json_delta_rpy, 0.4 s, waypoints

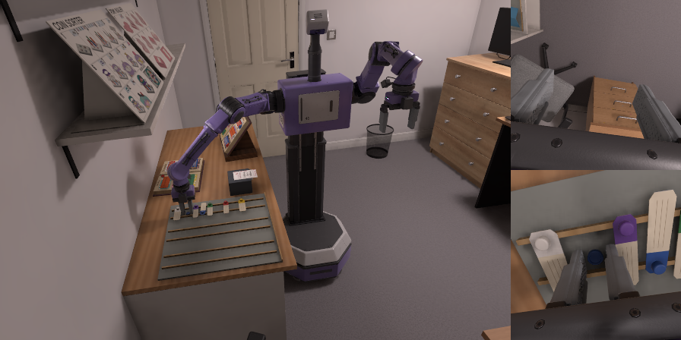R 384 -673 24, 0 0 -100, 1 100 0, 25. L 589 139 410, 0 0 -100, 0 100 0, 94. Base. Camera 1563 -453 884, -86 7 -51, 13 99 -8

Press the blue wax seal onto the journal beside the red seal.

{"right": {"position": {"x": -1.0, "y": -0.2, "z": -1.5}, "rotation": {"roll": 0.0, "pitch": -0.1, "yaw": 0.0}, "grip": 0.16}, "left": {"position": {"x": -0.2, "y": 0.0, "z": 0.2}}}
